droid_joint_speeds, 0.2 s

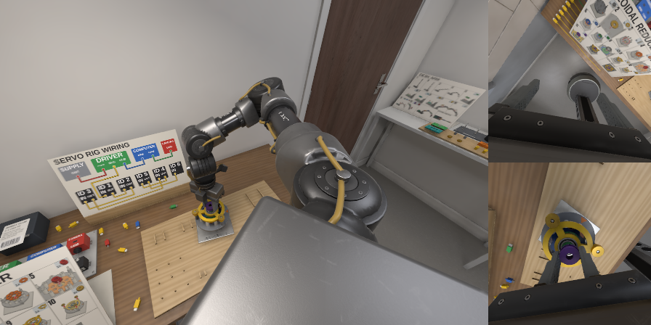R joints 88 58 -111 115 -70 -10 51, 420 -387 147, 0 0 -100, -100 -7 0, 35. L joints 131 40 -122 97 -83 30 139, 521 358 445, 0 0 -100, 0 -100 0, 110. Torso joints 853. Base. Head -60 42. Camera 92 -74 756, 37 -64 -67, -87 -50 0

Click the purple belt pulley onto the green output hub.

[-0.01, 0.02, 0.00, -0.04, 0.01, 0.01, -0.06, 0.75, 0.00, -0.01, 0.01, 0.01, 0.00, 0.00, 0.01, 0.00, 0.000, 0.000, 0.000, 0.00, 0.00, 0.00]
